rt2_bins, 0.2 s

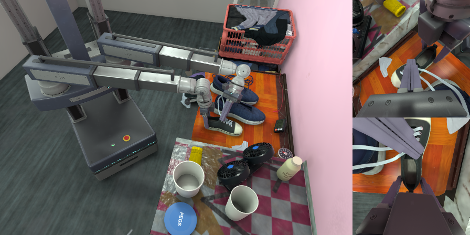R 569 413 32, 15 14 -98, 69 -72 0, 51. L 617 460 82, 29 -57 -77, -96 -19 -22, 0. Camera 1034 -57 912, -52 31 -80, 53 85 -1

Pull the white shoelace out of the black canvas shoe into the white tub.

0 128 128 128 128 128 128 123 128 127 128 135 115 106 254
